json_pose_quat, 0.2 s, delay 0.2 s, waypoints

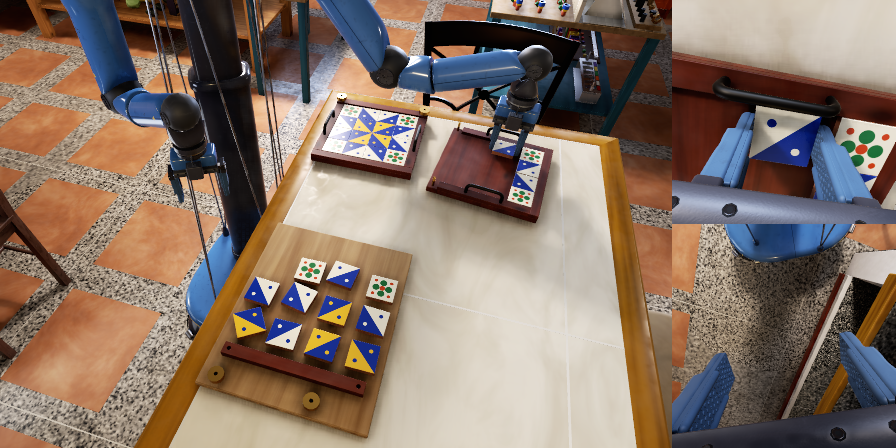R 312 -68 1022, 0 0 -100, 0 100 0, 94. L 336 683 1053, 0 -1 -100, 60 80 0, 51. Base. Camera 1154 64 1793, -65 15 -74, 21 98 1
{"right": {"position": [0.312, -0.068, 1.022], "rotation": [0.000, 0.000, 1.000, 0.000], "gripper": 0.094}, "left": {"position": [0.336, 0.683, 1.053], "rotation": [0.003, 0.314, 0.949, -0.003], "gripper": 0.051}, "base": [0.000, 0.000, 0.000]}

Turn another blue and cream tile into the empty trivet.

{"left": {"position": [0.336, 0.683, 1.051], "rotation": [0.002, 0.314, 0.949, -0.002], "gripper": 0.061}}
